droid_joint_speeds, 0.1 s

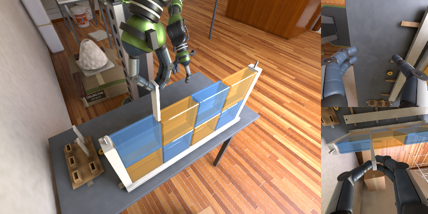R joints 3 46 64 -36 -98 -98, 745 -309 452, 15 7 -99, 1 100 7, 3, tips 0 -12 144, 12 9 146, -12 9 146. L joints -34 -2 84 -26 -52 -136, 447 19 152, -3 0 -100, 100 -1 -3, 81, tips 0 50 145, 12 -49 147, -12 -48 146. Torso joints 835. Base. Camera 1016 -453 706, -58 34 -74, 53 85 -3

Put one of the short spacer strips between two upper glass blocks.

[0.00, -0.02, -0.02, 0.00, 0.04, 0.03, 1.00, 0.000, 0.000, 0.000, 0.000, 0.000, 0.000, 0.000, 0.000, 0.000, 0.00, 0.00, 0.00, 0.00, 0.00, 0.00, 0.35, 0.000, 0.000, 0.000, 0.000, 0.000, 0.000, 0.000, 0.000, 0.000, 0.000, 0.000, 0.000, 0.00]
